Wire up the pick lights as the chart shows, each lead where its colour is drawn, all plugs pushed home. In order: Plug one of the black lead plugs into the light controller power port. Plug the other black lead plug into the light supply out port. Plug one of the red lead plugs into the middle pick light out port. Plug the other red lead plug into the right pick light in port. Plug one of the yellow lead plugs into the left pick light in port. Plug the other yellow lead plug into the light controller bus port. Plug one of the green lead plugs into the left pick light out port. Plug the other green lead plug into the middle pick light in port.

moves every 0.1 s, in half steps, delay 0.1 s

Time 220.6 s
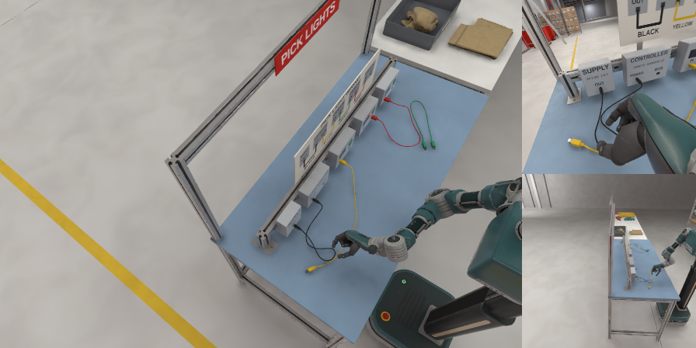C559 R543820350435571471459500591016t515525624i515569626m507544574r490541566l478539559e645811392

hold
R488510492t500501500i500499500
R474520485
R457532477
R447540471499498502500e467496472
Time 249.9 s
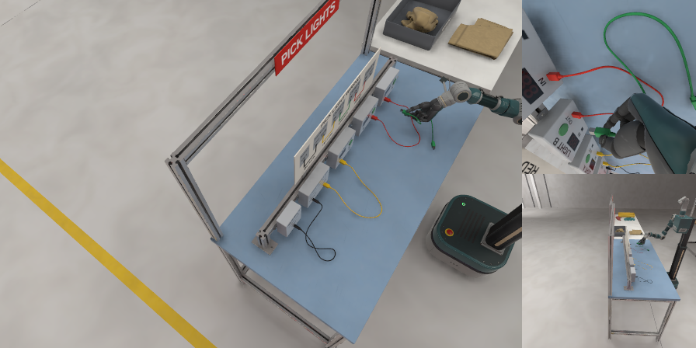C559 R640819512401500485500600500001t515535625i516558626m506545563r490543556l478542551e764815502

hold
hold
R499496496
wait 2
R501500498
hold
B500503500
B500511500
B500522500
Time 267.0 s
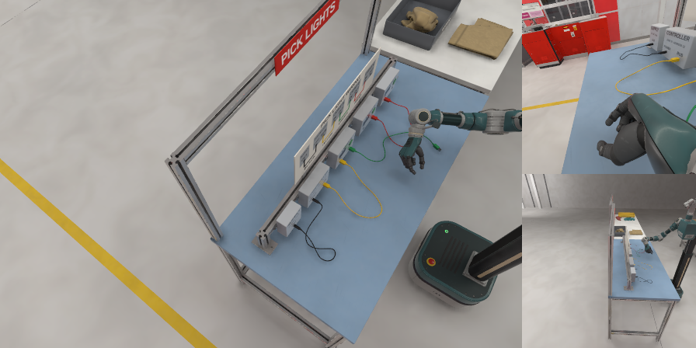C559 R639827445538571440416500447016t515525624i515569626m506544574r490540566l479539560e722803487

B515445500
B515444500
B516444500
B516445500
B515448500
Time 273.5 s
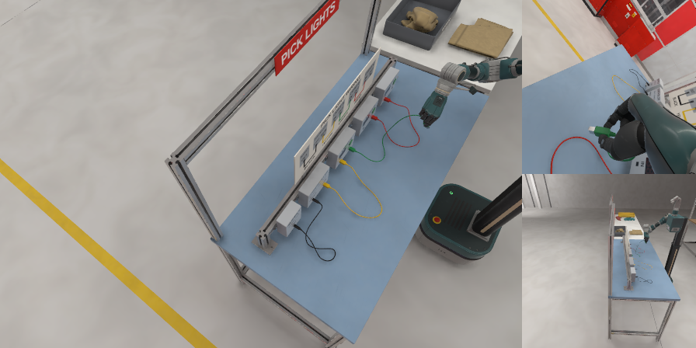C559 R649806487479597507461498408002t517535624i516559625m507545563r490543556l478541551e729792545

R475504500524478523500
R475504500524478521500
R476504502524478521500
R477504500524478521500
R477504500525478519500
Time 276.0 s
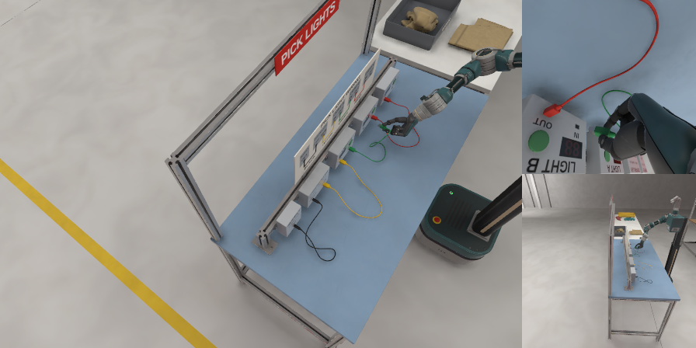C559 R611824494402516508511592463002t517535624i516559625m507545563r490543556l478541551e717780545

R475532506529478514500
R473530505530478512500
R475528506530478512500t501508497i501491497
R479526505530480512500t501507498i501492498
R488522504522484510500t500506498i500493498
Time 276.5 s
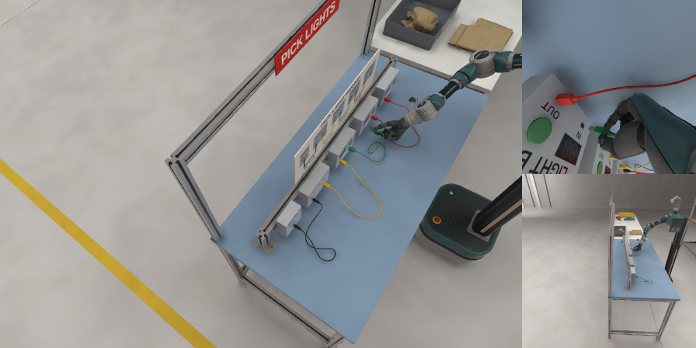C559 R603832495401503490504600491002t517535624i516558624m507545563r490543556l478541551e714780542

R493514502514490507500i501493498
hold
R501502498502498501500t498508498
hold
hold
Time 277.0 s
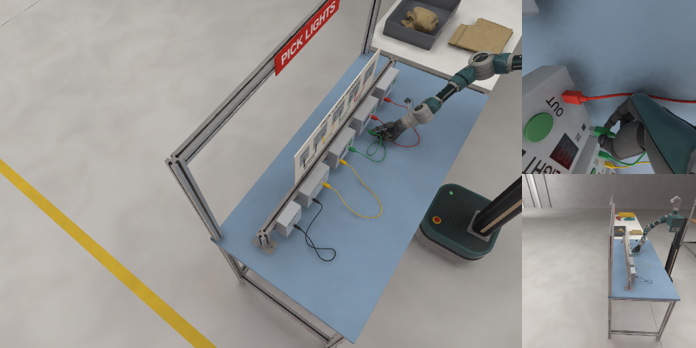C559 R602835496401499484499600500002t517535624i516558625m507545563r490543556l478541551e714780541

hold
hold
R497498501495500496500
R492498506489500494500
R489498507489500494500
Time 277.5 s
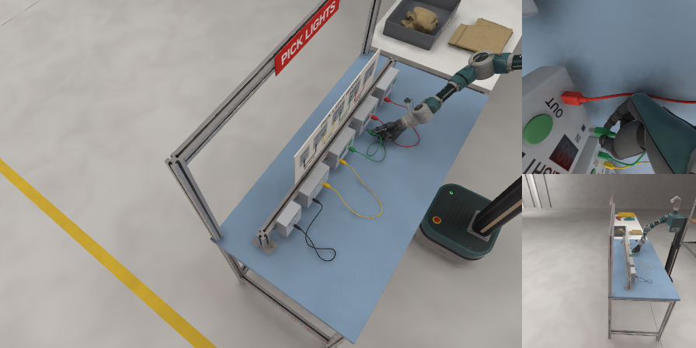C559 R601835496401501484501600497002t515535624i516559625m507545563r490543556l478541551e713779541

R490498505491500495500
R492498504
R494498504
R495498502
R495498502499500497500
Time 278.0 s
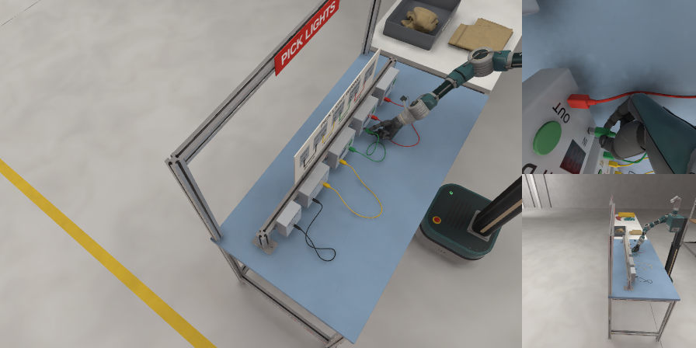C559 R599835498401503484504600492002t515535624i516559625m507545563r490543556l478541551e711776541

R494498504498500495500
R492496506498500495500t501509497i501492497
R492496506498500495500t502511497i502490497
R493496502498500495500t502512496i502488496
R495496502t502510497i501490497
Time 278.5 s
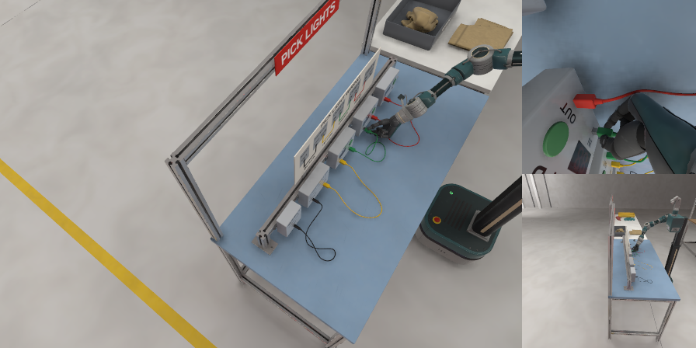C559 R597834499402507483508599490001t514536624i516559625m507545563r490543556l478541551e708771541

R497498503t503511496i502487496
R499498504500500500500t503513495i503486495
Rt503515495i503484494
Rt503517494i503482493
hold
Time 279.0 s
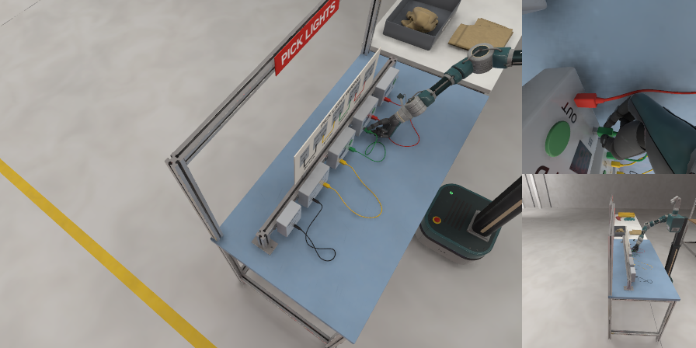C559 R597834499402507483509599489000t514537623i516559625m507545563r490543556l478541551e708770541

R497498501t504520492i503479491
R497502503500498506500t505527488i505472486
R499504504501494509500t506528487i506471485
R495502507501496504500
R491496507499498497500
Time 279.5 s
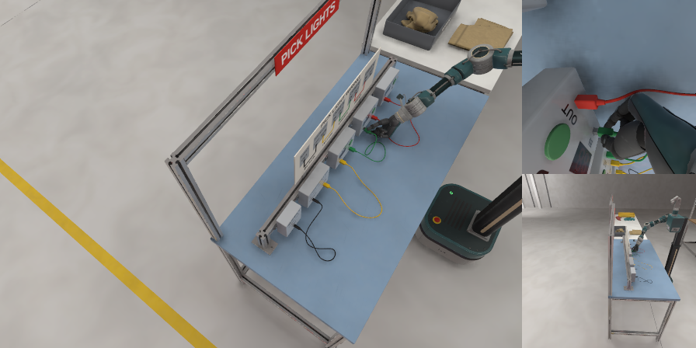C559 R597835500402504480506599489000t513537623i516559625m507545563r490543556l478541551e708771541

R489492507496500494500
R489492509496500494500
R486492510496502494500e481472489
R483490511496502494500e482474490
R483488513498500493500e484476490
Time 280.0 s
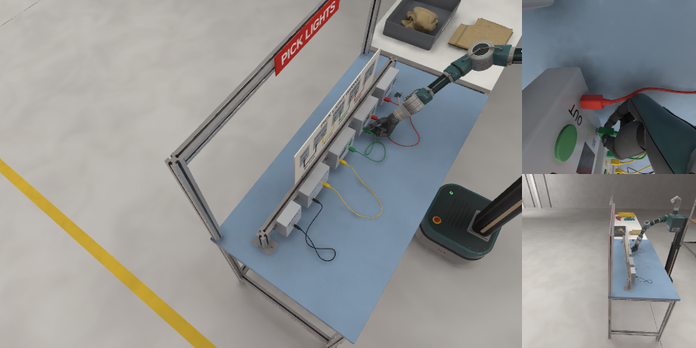C559 R596834500402508480511598485000t512538623i516559625m507545563r490543556l478541551e705766540

R480488514498500495500e488478492
hold
R484490509500502500500
hold
hold
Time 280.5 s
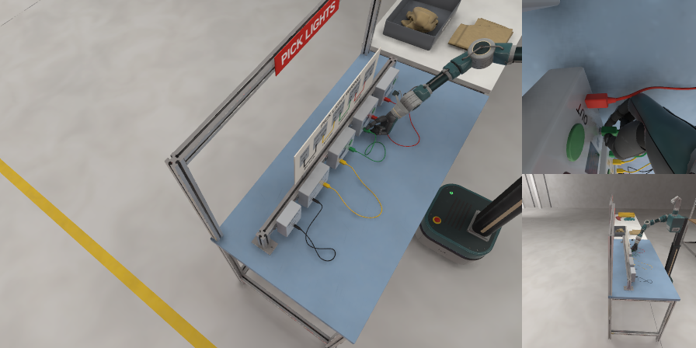C559 R595834501403512479516597482000t509541621i515561625m507545563r490543556l478541551e703762539

R488492511
R489492513e504506501
R487492514e504510499
R484492516e503510497
R485490514500502500500
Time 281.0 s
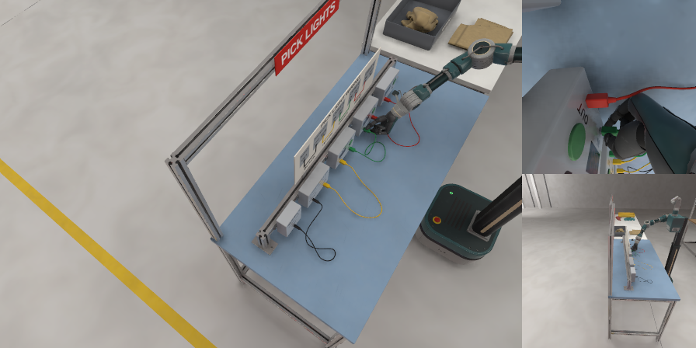C559 R594834502403513479516597483000t509541621i515562625m507545563r490543556l478541551e704764539

R485490512
hold
hold
R493494508506504506500
R501498503509502511500
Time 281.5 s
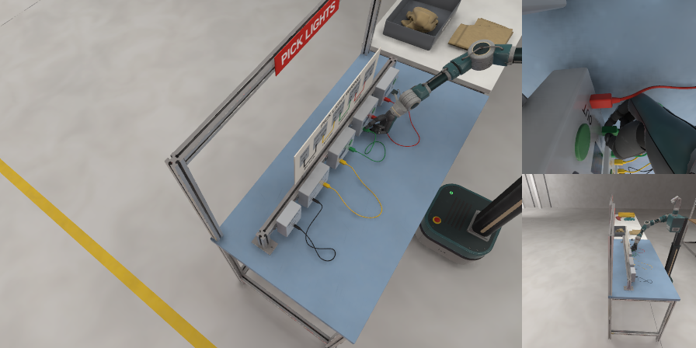C559 R594834502403513479517597482000t508542621i515562625m507545563r490543556l478541551e704764539

R508502496508502513500
R510502495507502511500t507518493i505475490
R510500497t501507498i501492498
Rt499501499i500501500
Rt499500499i500502500
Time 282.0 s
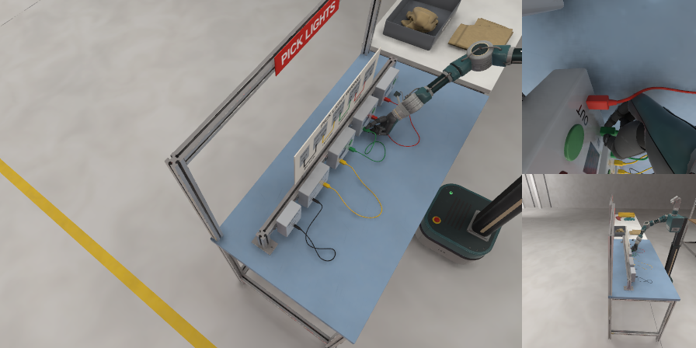C559 R595834502402507480510599487000t510540622i515561625m507545563r490543556l478541551e706767541

Ri500502500
Rt500499499i500502499
Rt501493500i500505499m500500502r500499501l500499501
R503500497t504487502i500506500m500501504r500500503l501498503
Rt505489502i500503500m500498507r500499505l501498505
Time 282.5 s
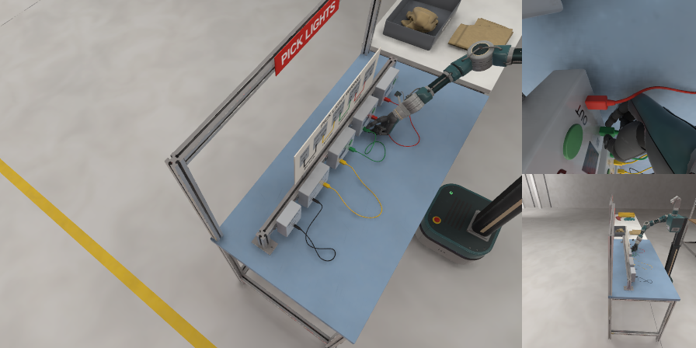C559 R596834502402507481509599487006t509535622i515567625m507545564r490543556l478541551e707768541

Rt504493502m500498508r500497505
R505500498i500498500m499499507r500498505
R520500496t501499501m500499503r500499504l500500502
R537500496m500500502
R553496495r500500502l500500502
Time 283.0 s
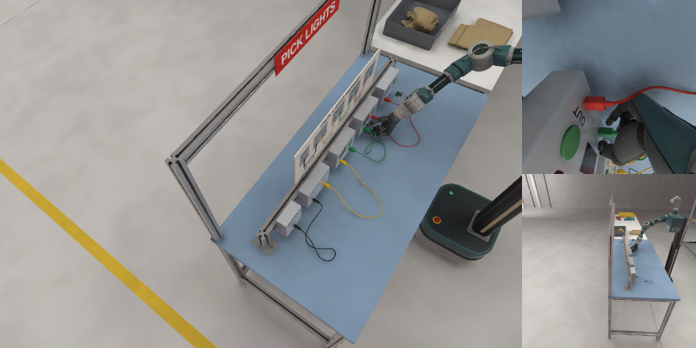C559 R598834501402507481509599487015t514526624i515568625m506543573r490540564l479539557e710770544

R558490492r500500502l500500502
R558470484
R557450477
R546432478
R535424485504498499500t501497500i500503500
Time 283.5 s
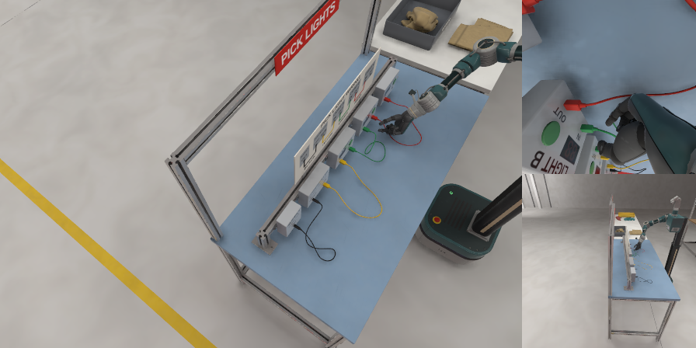C559 R613826499402507481510599487015t514526624i515568625m507543574r490540566l478539559e720770555

R526432492512496496500t501491500i500508500
R522448497522494493500t501486500i500514500
R521466501529492491500t500483500i500517500
R523476500531490490500t500486500i500513500
R525480500534490488500
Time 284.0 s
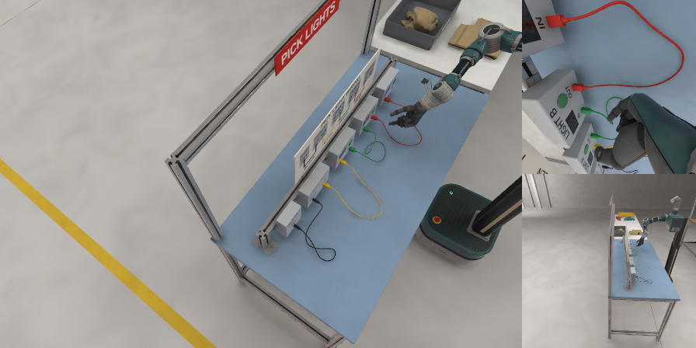C559 R620812498404516477515599505039t515510625i515585625m507543574r490540566l478539559e718756559

R525482502534490486500
R525482502534492486500
R525480500534492488500
R525482500534490488500
R525482500534490488500
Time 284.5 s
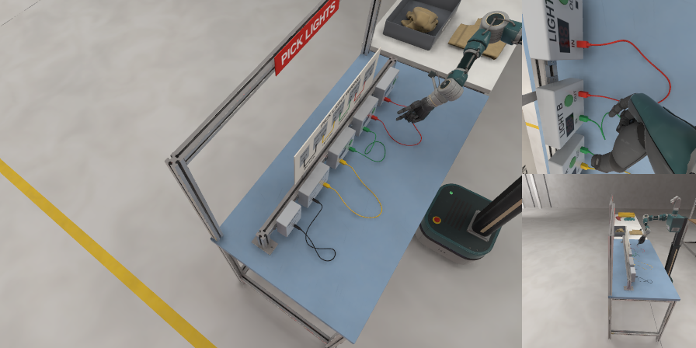C559 R627809499408532476523591533047t515504624i515589625m507543574r490540566l478539559e714745558

R526482498534492486500
R525480500534492486500
R526482498534490488500
R526482498534490488500
R526482498534492488500
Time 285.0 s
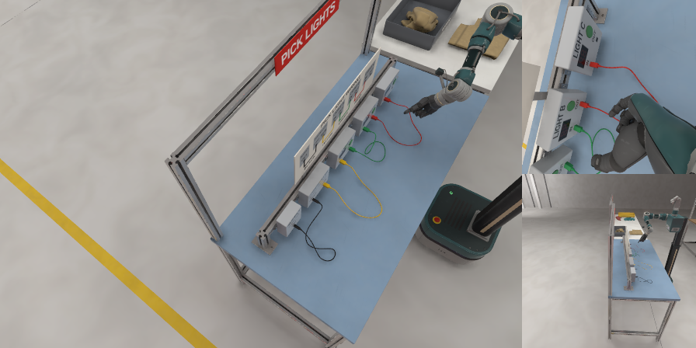C559 R634804500415550481527571565047t515504624i515589625m507543574r490540566l478539559e708731552

R523480500534492488500
R524482498532492488500
R524484498534492488500
R526484498534492488500
R526482498534490488500
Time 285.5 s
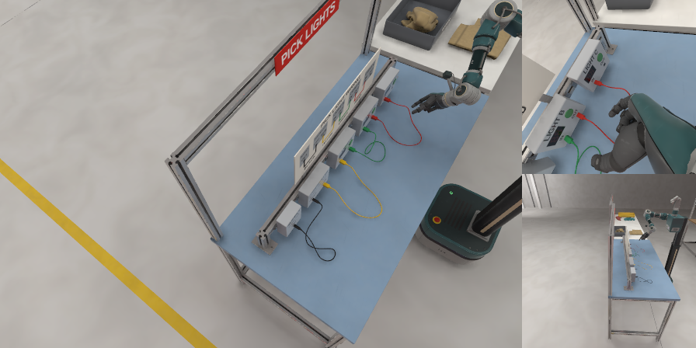C559 R641801501422562491528548583047t515504624i515589625m507543574r490540566l478539559e704723546

R524484498534490488500e487490476
R520488498532492488500e487510483
R513492498525494490500e491516490
R507494498517496495500e494512494
hold
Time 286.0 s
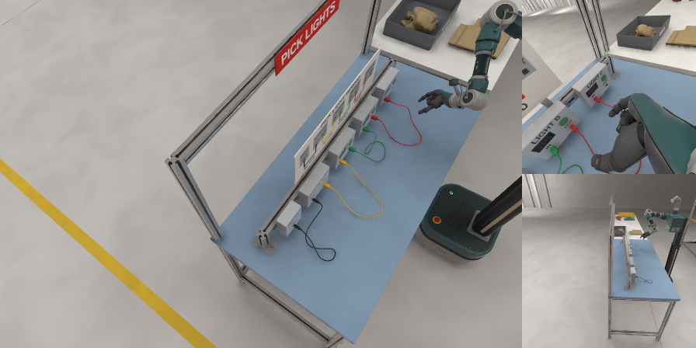C559 R647797502429571504523518596047t515504624i515589625m507543574r490540566l478539559e701722540

R503498497503500499500
hold
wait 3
R499500497
hold
hold
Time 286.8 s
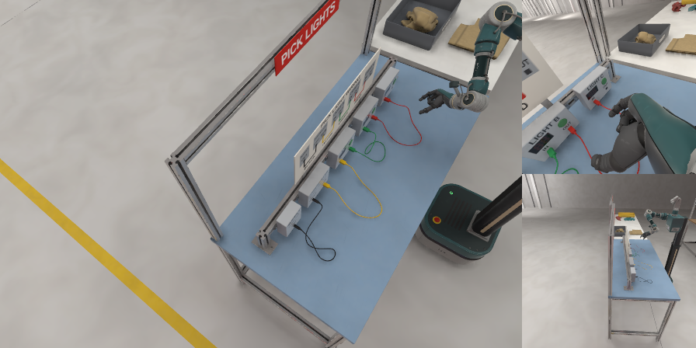C559 R647797502430571505523516596047t515504624i515589625m507543574r490540566l478539559e701722540

hold
hold
hold
hold
hold
